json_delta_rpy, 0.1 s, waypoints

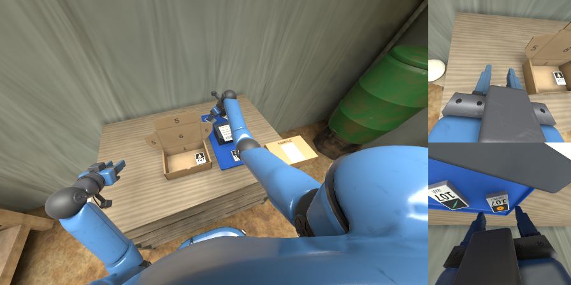R 785 -225 867, 43 26 -87, -52 85 0, 66. L 490 272 987, 81 -14 -58, -17 -98 0, 36. Base. Head -17 52. Camera 102 -22 1496, 59 -18 -79, -29 -96 0

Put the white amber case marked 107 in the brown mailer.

{"right": {"position": {"x": 17.7, "y": 10.8, "z": -37.2}, "rotation": {"roll": 0.0, "pitch": 0.1, "yaw": 1.0}}, "left": {"position": {"x": 0.2, "y": 0.0, "z": -0.4}, "rotation": {"roll": -0.1, "pitch": 0.4, "yaw": 0.4}}, "base": {"forward": 0.4, "left": -0.6, "turn_left": 0.0}, "head": {"pan": 0.4, "tilt": 0.0}}
